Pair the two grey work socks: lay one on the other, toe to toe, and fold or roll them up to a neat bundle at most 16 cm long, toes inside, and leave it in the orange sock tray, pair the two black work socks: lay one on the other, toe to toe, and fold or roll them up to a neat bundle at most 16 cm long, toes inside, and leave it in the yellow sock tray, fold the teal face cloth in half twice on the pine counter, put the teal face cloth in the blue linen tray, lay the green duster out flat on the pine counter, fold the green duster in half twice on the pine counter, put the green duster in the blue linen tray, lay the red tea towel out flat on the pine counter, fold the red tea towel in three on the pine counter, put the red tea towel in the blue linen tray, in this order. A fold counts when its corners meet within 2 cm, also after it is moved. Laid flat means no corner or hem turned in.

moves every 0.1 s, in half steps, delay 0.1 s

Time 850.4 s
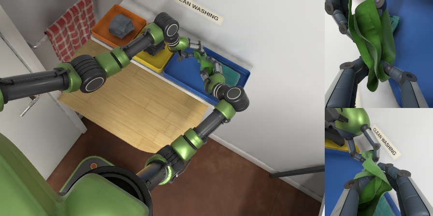C569 R577705384490515598564425518000t500492646i512505648m488506648e532706275 L571713399590544501456590499001t500507642i512487646m488491644e460679345

L497494500t500497499i500508498m500503499
L497492500t500505502i500501500m500497501
Lt500510503i500497501m500493502
L497492500t500511503i500495501m500491502
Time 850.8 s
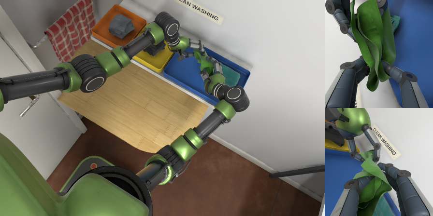C569 R578704384490514598564425517000t500492646i512505648m488506648e532706275 L571712399590544501456590499007t500511644i512487646m488489645e460678345

L498490499t500508502i500494501
L497490497i500497500
L494492498t500501500
L490494500t500503500i500497500m500497500
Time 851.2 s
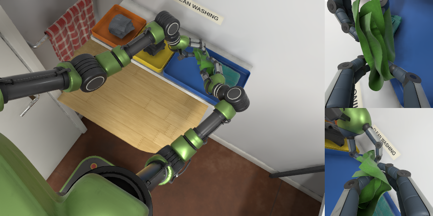C569 R578704384490514598564425517000t500492646i512505648m488506648e532706275 L571711399590544501456590499020t500519645i512482647m488482647e461678345

L487492503
L485490503i500498500
L483490502
L480492502t500503500i500497500m500497500
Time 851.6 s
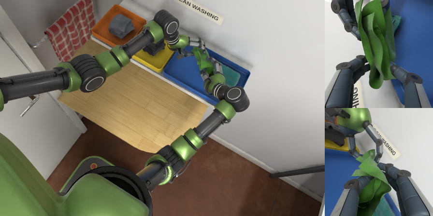C569 R578704384490514598564425517000t500492646i512505648m488506648e532706275 L570710400590544501456590500025t500522646i512480647m488480647e460679345

L480492502
L480490502t500502500
L486490501
hold
